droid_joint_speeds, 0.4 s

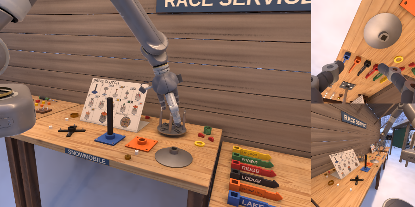R joints -10 29 -14 113 -14 25 -61, 636 -62 237, 29 -17 -94, 50 87 -1, 70, tips 0 -52 176, 30 119 162, 0 41 178, -30 119 162. Torso joints 874. Base. Camera 138 -654 496, 54 80 -27, 83 -55 5

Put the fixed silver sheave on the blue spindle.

[-0.79, 0.74, -0.57, -0.26, 0.14, -0.36, 1.08, 0.64, 0.000, 0.007, 0.000, 0.000, 0.000, 0.000, 0.000, -0.004, 0.000, 0.000, 0.000, 0.000, 0.000, 0.000, 0.000, 0.000]
